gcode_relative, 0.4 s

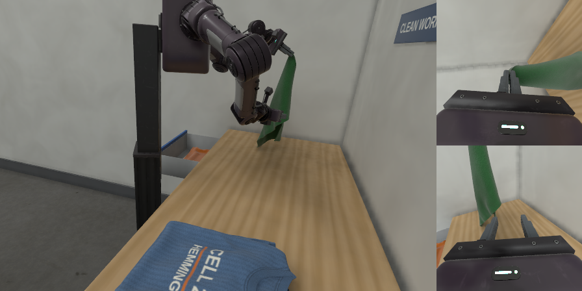R 441 -104 1104, 75 63 -21, 64 -77 0, 50. L 562 116 1352, 88 0 -47, -47 -1 -88, 2. Base. Camera -42 -1144 1372, 20 91 -36, 98 -19 7

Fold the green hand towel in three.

T1 G91 G1 X-0.8 Y-2.5 Z0.1 A0.2 B-0.1 C0.0 S50.2
T2 G91 G1 X-1.1 Y-3.6 Z0.7 A0.1 B0.0 C0.0 S0.0
M100 (base) -44.0 -38.3 -12.1
